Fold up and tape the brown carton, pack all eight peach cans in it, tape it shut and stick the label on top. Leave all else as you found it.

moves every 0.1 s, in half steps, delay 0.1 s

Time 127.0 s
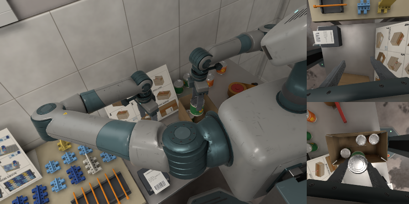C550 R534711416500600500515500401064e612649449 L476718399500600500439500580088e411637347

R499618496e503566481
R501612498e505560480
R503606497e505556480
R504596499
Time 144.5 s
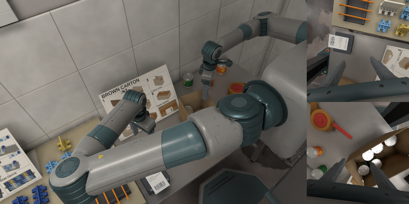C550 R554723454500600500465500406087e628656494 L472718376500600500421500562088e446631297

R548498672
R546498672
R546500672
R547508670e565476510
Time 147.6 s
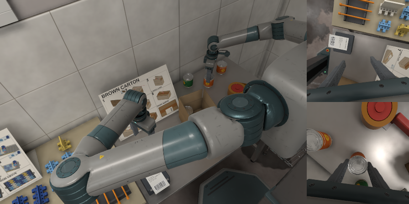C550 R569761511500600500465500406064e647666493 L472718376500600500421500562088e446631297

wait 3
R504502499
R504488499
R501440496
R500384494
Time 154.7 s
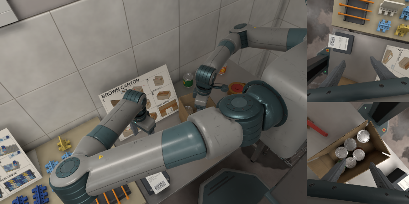C550 R540724416499600500463500407088e598659481 L471718376500600500421500562088e446631297

R494494671499516498500
R494498673502518499500e579466547
R494498671502518501500
R494498671502518501500
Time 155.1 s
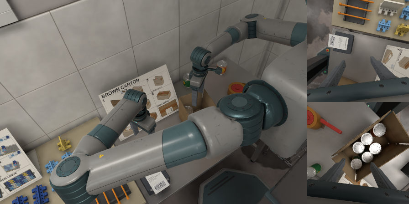C550 R539723440500600499455500411088e609656488 L472718376500600500421500562088e446631297

R494498671501516502500
R494498671500516500500
R494498673502518501500
R494498671502518501500e515480510
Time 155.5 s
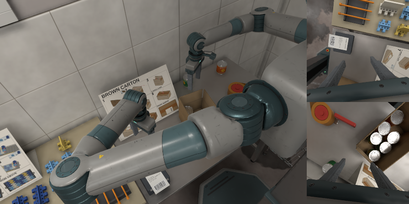C550 R537723468500600499447499415088e619651493 L472718376500600500421500562088e446631297

R494506671502518501500e502484506
R493516667502518501500e487492499
R494546650502518501500e477508492
R497586621502520501500
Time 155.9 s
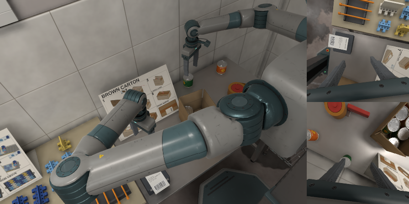C550 R536724496500600499439499421088e621649494 L472718376500600500421500562088e446631297

R500618585502518501500
R502632553504518501500
R501610527504512501500
R501570510
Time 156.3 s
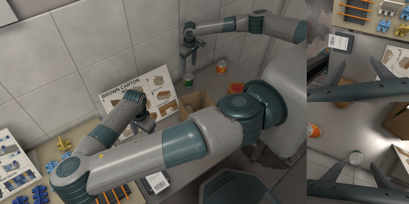C550 R535742514500600499430499429088e615658490 L472718376500600500421500562088e446631297

hold
hold
hold
hold
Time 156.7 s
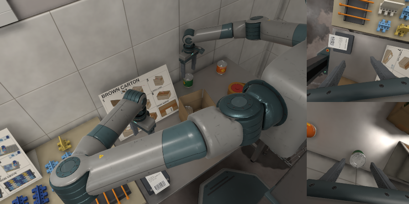C550 R535749514500600500429500430088e614660488 L472718376500600500421500562088e446631297

R504522501
R504542501
R504558501
R502558501
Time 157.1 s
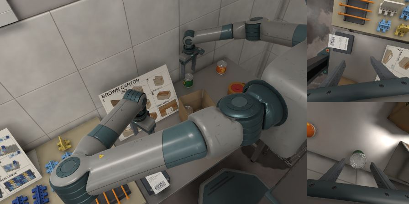C550 R535753515500600500429500430088e613663487 L472718376500600500421500562088e446631297

R504550499
R504540501500500500460
R504526499500500500460
R504512499500500500460
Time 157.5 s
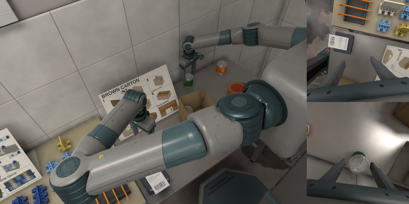C550 R535761515500600500429500430064e610667484 L472718376500600500421500562088e446631297

R504510499500500500490
R504510499500500500490
R504510499500500500490
hold
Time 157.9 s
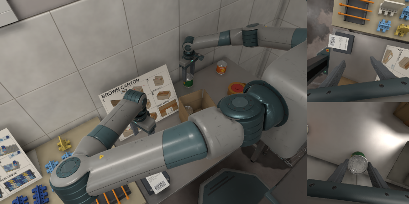C550 R535761515500600500429500430064e610667484 L472718376500600500421500562088e446631297

hold
R504508499
R504504499
R504488499e499488504
R503440497500498500500e514464521
R504386493500496500500e526438536
R503336489500492500500e535418545
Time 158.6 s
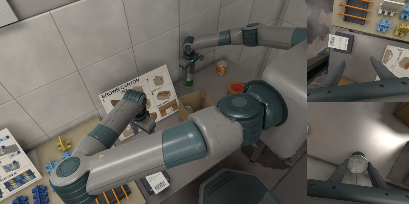C550 R535758515500600500429500430064e613663487 L471718376500600500421500562088e446631297

R507318486500490500500e534408543
R506316482500488500500e526406536
R505320474498488501500
R509338448498486501500
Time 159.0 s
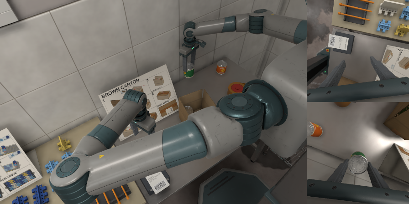C550 R535733513500600501432500426064e618652493 L472718376500600500421500562088e446631297

R514362412498486501500
R520406373499486498500
R525444344499486498500e514484507
R528476331498488499500e504500501
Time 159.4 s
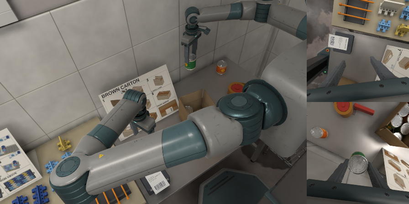C550 R537710499499600501439500421064e623641496 L472718376500600500421500562088e446631297

R528490325498488501500e495508497
R527494323498488501500e481514493
R528496325498488499500e468518488
R527496336498488499500e459520484
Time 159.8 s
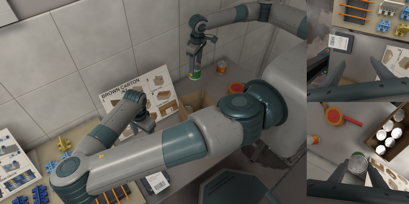C550 R541708471499600501444501417064e622643496 L472718376500600500421500562088e446631297

R524496357498490499500e459518484
R517496402e468510488
hold
R507496481
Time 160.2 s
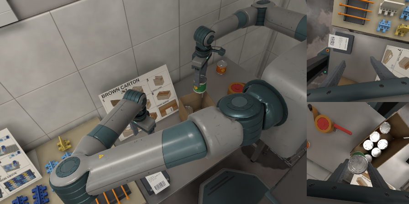C550 R544708450500600501448500414064e616645494 L472718376500600500421500562088e446631297

hold
hold
hold
hold
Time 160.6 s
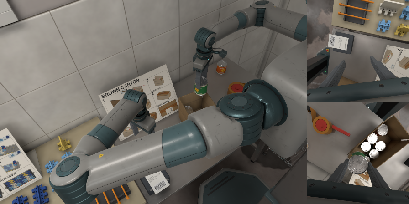C550 R544708449500600500448500414064e616645494 L472718376500600500421500562088e446631297

hold
R504494499
hold
hold
hold
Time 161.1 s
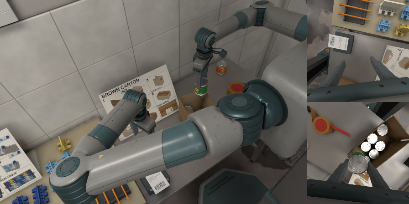C550 R544708449500600500449500414064e616644494 L472718376500600500421500562088e446631297

R495532483502500499500
R487570468506500500500
R487602468512500499500
R493610483520498497500
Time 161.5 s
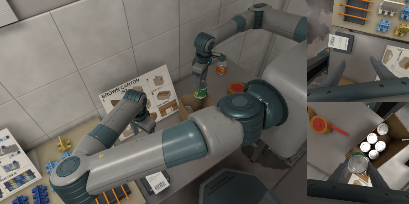C550 R542717445500600503448503414064e612650491 L472718376500600500421500562088e446631297

R501608498526500495500
R505604505526500495500
R505592505520500497500
R505578503512500499500e486538479
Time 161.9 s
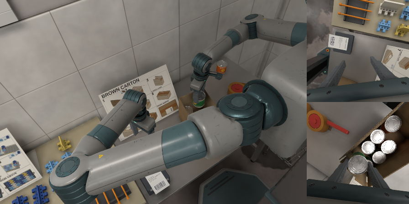C550 R542735446503599516449516416064e607659486 L472718376500600500421500562088e446631297

R504566501e496532486
R504556501499500502500e509528494
R506548500486500504500
R507540504479500506500
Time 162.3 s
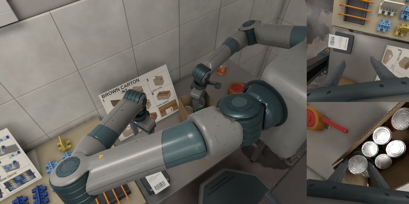C550 R542745446503599516449516416064e608664484 L472718376500600500421500562088e446631297

R509536504472500505500
R509536504472500505500
R506540500
R504546499490500503500
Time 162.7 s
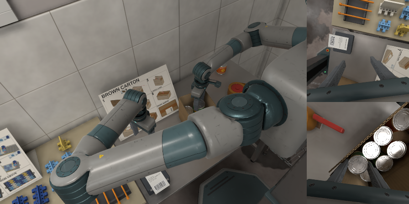C550 R543752447500600502449502414064e616668486 L472718376500600500421500562088e446631297

R504548499
R504546499498500501510
R506532498498500501505
hold
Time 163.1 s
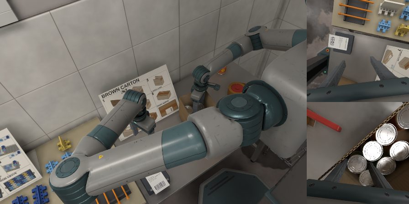C550 R543759447500600501449501414069e617672484 L471718376500600500421500562088e446631297

hold
hold
hold
hold
hold
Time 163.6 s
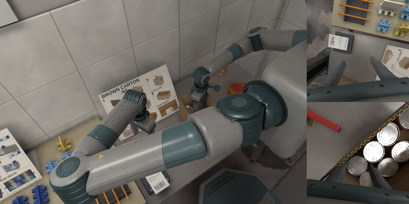C550 R543760447500600500449500414069e617673484 L472718376500600500421500562088e446631297

R504496499
R504476499
R504450499e497470513
R504426501
R504412501
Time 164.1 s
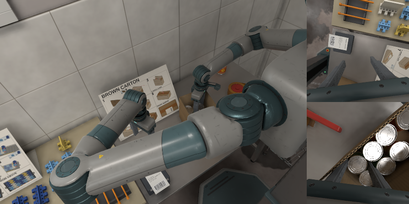C550 R543754447500600500449500414069e617669486 L472718376500600500421500562088e446631297

R502394499
R502374499500500500519
R503360503e491420527
R510362514e499418529
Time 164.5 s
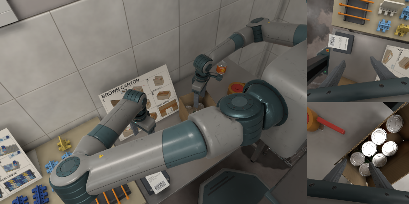C550 R543736447500600500449500414088e617660489 L472718376500600500421500562088e446631297

R531396554e538428535
R557440599e581446539
R577476635
R586494651
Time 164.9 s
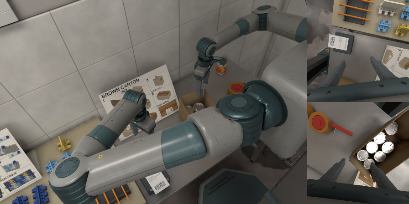C550 R550723459500600500449500414088e627649496 L472718376500600500421500562088e446631297

R587498655
R586498653
R586498653
R586498653
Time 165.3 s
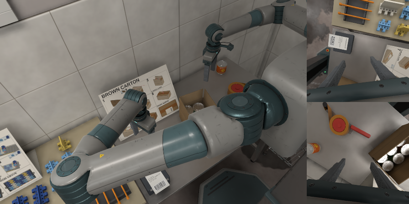C550 R564722484500600500449500414088e647646499 L472718376500600500421500562088e446631297

R587498655e585478502
R587500655e579476500
R587498657
R587500655
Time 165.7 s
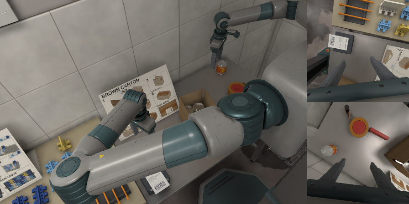C550 R577723509500600499449499414088e661642499 L472718376500600500421500562088e446631297

R586510653
R582528646
R570568622
R554606595e484542494
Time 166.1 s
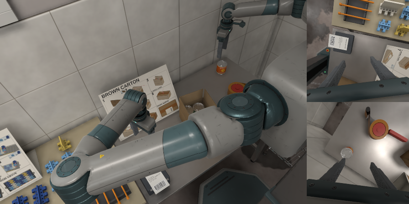C550 R590726533500600499449499414088e666643498 L472718376500600500421500562088e446631297

R537630561
R522630536
R510592516
R505550503
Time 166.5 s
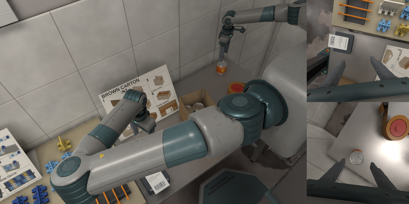C550 R595746542500600499449499414088e662652497 L472718376500600500421500562088e446631297

R502516499
hold
hold
hold
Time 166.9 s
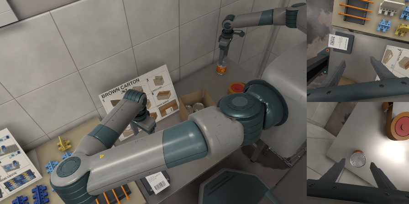C550 R595748542500600500449500414088e662653496 L472718376500600500421500562088e446631297

hold
hold
R499500498
hold
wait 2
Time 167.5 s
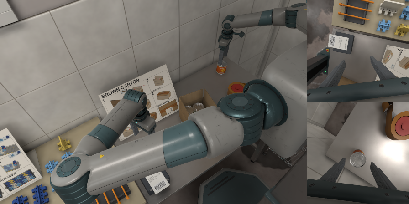C550 R595749542500600500449500414088e662653496 L472718376500600500421500562088e446631297

R504520499
R504542499
R506558498
R504558499
R506550498
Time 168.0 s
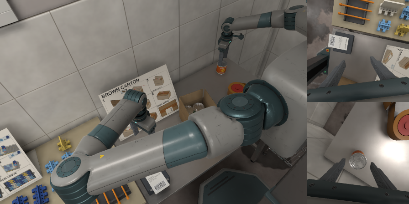C550 R595755542500600500449500414088e660658495 L472718376500600500421500562088e446631297

R504540499502500499460
R503526497502500499460
R504514499500500500460
hold
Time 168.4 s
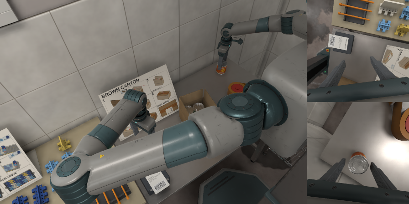C550 R595762542500600500449500414088e658661494 L472718376500600500421500562088e446631297

hold
R501498498501500502460
R501498498500500500490
R501498498500500500490
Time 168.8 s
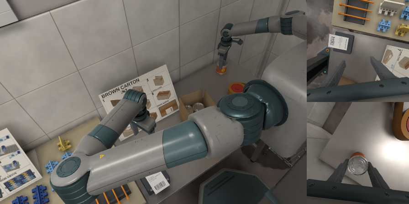C550 R596762542500600500449500414064e658661494 L472718376500600500421500562088e446631297

R501498498500500500490
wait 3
R502496499
R502490499
R501476498
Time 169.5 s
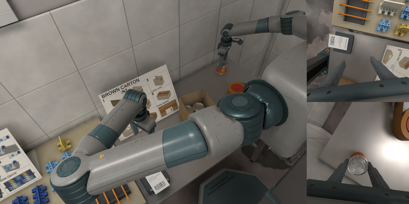C550 R596762542500600500449500414064e658661494 L472718376500600500421500562088e446631297

R499432496e515462510
R498384494e527434518
R498344492
R499330488
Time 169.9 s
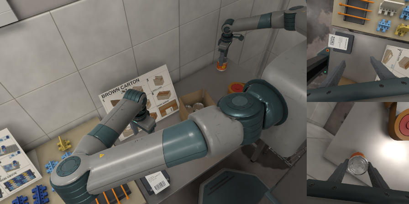C550 R595751542500600500449500414064e661656496 L472718376500600500421500562088e446631297

R496326486
R495330481
R487342458e519426509
R477360430
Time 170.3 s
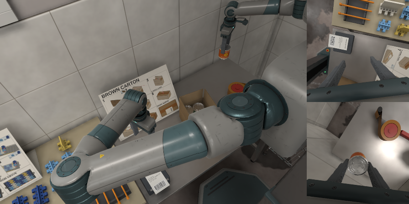C550 R594721539500600500449500414064e669640498 L472718376500600500421500562088e446631297

R465398393
R456436367
R451470347
R449488340
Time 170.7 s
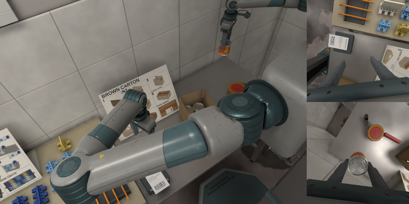C550 R588708520500600501449501414064e670635499 L472718376500600500421500562088e446631297

R449496338e464508505
R446496336e450508507
R446496336e434512507
R446496334e421516506
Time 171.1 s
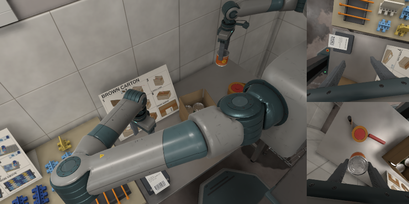C550 R579708494500600501449501414064e664636500 L472718376500600500421500562088e446631297

R448498336e410516505
R448498336e399518502
R448498336e388518499
R449498338e376522492
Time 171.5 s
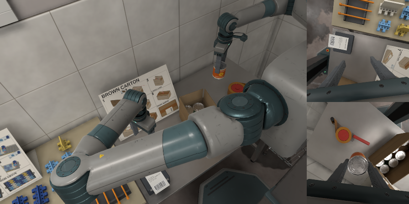C550 R570708468500600501449501414064e648639500 L472718376500600500421500562088e446631297

R449498338e365524484
R449498340e357526474
R449496340e350522465
R451496339e348520456
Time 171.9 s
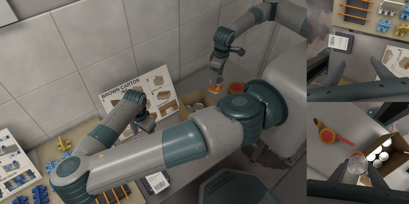C550 R562708446500600501449501414064e632641498 L472718376500600500421500562088e446631297

R451496337
R451496337
R451496337
R452496341
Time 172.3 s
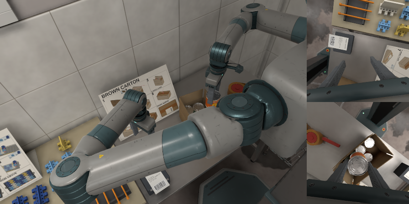C550 R553708420500600501449501414064e605645490 L472718376500600500421500562088e446631297

R455496355
R463496375
R475496415
hold
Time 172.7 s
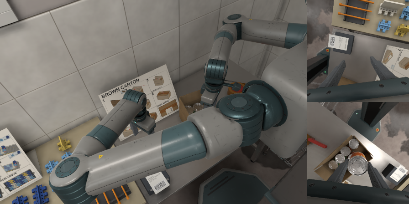C550 R546708397500600501449501414064e582648474 L471718376500600500421500562088e446631297

hold
hold
hold
hold
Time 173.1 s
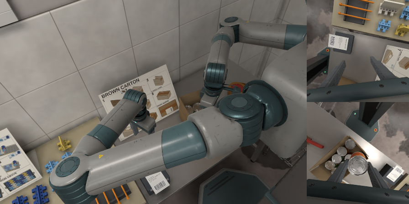C550 R545708394500600500449500414064e578648470 L472718376500600500421500562088e446631298

hold
hold
R504498499
hold
hold
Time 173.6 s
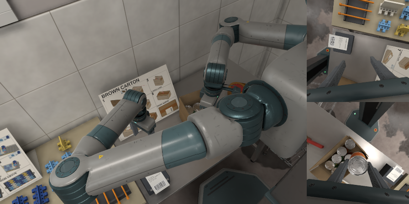C550 R544708393500600500449500414064e578648470 L472718376500600500421500562088e446631297

R513532517498508501500
R519568534496514501500
R519598532489514505500
R513608517482508509500
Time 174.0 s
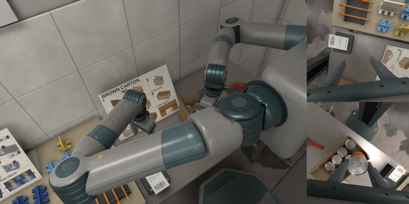C550 R546715396500600499445499416064e585655474 L471718376500600500421500562088e446631297

R505608503478504510500
R500606494478502510500
R500594494482500509500
R501580496
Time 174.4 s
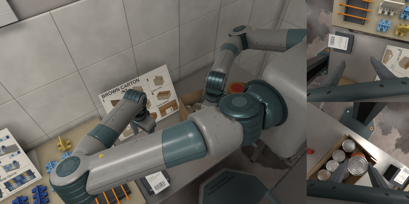C550 R546733397495599487443487419064e598669477 L472718376500600500421500562088e446631297

R503566497
R503558497502500499500
R501550498511500495500e479516477
R499542496519500493500e454506467
